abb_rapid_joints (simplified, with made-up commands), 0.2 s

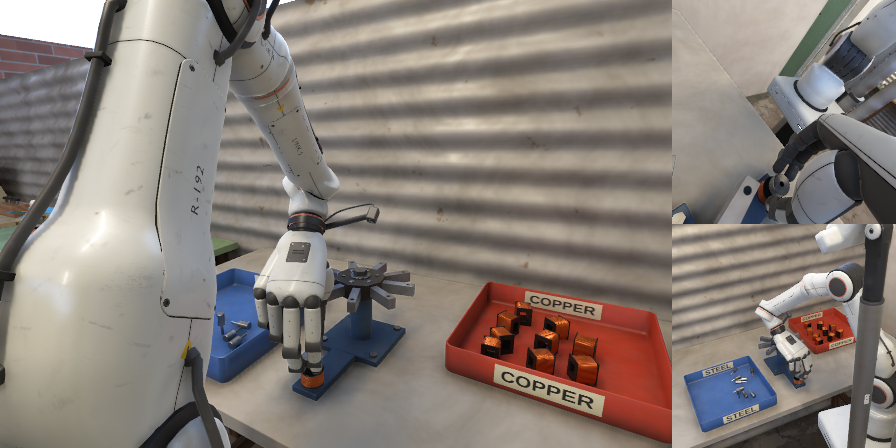R joints -32 21 104 -36 111 144, 399 192 66, 0 0 -100, -85 -53 0, 32, tips 21 40 177, 34 93 178, 8 93 178, -14 57 93, -30 56 85. Torso joints 519. Base. Camera 33 -207 414, 71 66 -24, 67 -74 -3
MoveAbsJ [-32.5,21.1,104.5,-35.9,111.3,143.9], v10, fine, tool0;
g_MoveTo 32.0;
Set_thumb [21.3,39.9,176.9];
Set_index [33.7,93.1,177.9];
Set_middle [8.5,93.3,178.3];
Set_ring [-13.6,57.0,93.1];
Set_little [-30.5,55.8,84.6];
Set_torso [519.0];
Set_base [0.0,0.0,0.0];

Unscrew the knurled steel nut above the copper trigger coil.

MoveAbsJ [-32.9,21.1,104.5,-36.7,111.4,143.0], v20, fine, tool0;
g_MoveTo 24.5;
Set_thumb [21.3,44.9,176.9];
Set_index [33.7,90.1,177.9];
Set_middle [8.4,88.3,178.3];
Set_ring [-13.7,57.0,92.7];
Set_little [-30.2,56.2,84.2];
Set_base [0.1,0.1,0.0];
